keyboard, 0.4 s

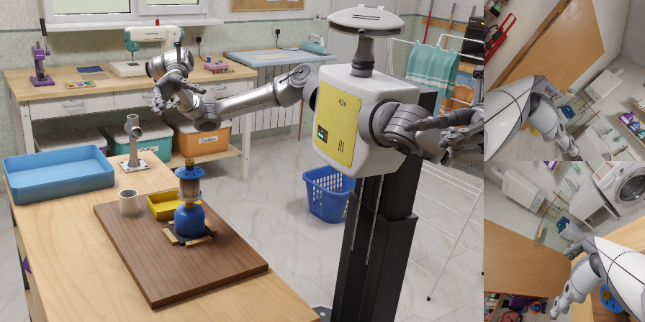R -142 375 1214, 59 12 -80, -78 34 -52, 104, tips 9 -10 133, 26 112 135, 7 113 135, -10 43 72. L 338 283 779, -98 13 -17, -16 7 98, 73, tips 9 10 133, 16 -110 135, 6 -47 81, -11 -43 74. Base. Camera 818, 2 41 91, 100 -4 0

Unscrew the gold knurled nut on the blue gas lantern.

R> d19 f4 s19 i4 q3 j6
